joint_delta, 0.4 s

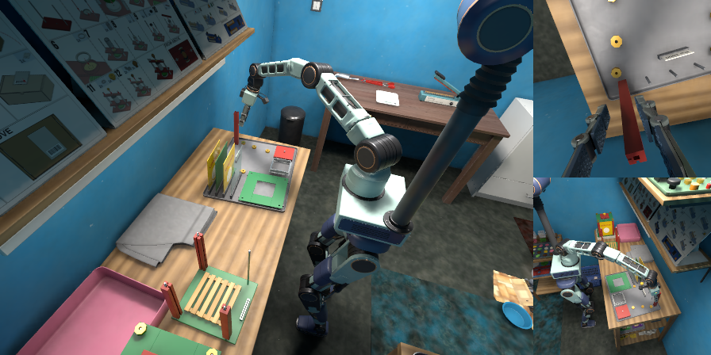R joints 44 66 14 47 -3 57 -42, 633 -412 162, 25 2 -97, -7 100 1, 43. Torso joints 422. Base. Camera 209 768 928, 16 -71 -68, -96 -28 7

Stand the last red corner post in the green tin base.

R462590490378494523520500 B500500500
